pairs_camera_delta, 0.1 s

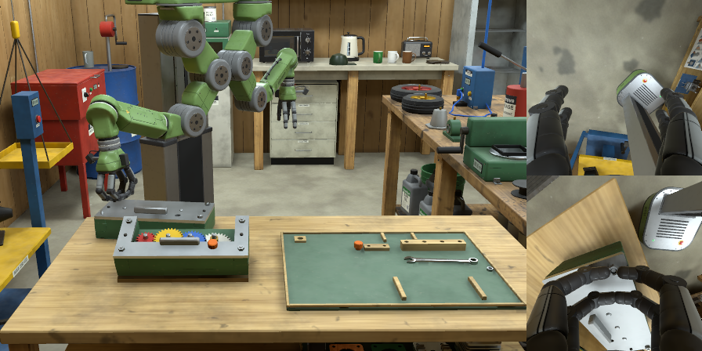R -404 70 1617, 12 96 25, 43 -28 86, 8, tips 19 -12 130, 18 12 130, -18 6 127, -18 -5 127. L 96 -223 2371, 0 95 31, 16 31 -94, 126, tips 18 74 147, 18 -74 147, -18 -74 147, -18 74 147. Base. Camera 1498, 0 -95 -31

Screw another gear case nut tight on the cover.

R: position x=-6 y=+3 z=-6 rotation rx=+0.2 ry=+26.1 rz=+8.6 grip=-8 thumb thumb_x=-1 thumb_y=+3 thumb_z=-1 index index_x=+0 index_y=-6 index_z=-3 middle middle_x=+0 middle_y=-1 middle_z=+1 ring ring_x=+0 ring_y=+0 ring_z=+1 | L: position x=+0 y=+0 z=+0 rotation rx=+0.1 ry=+0.0 rz=-0.1 | base forward=+0 left=+0 turn_left=+0.0
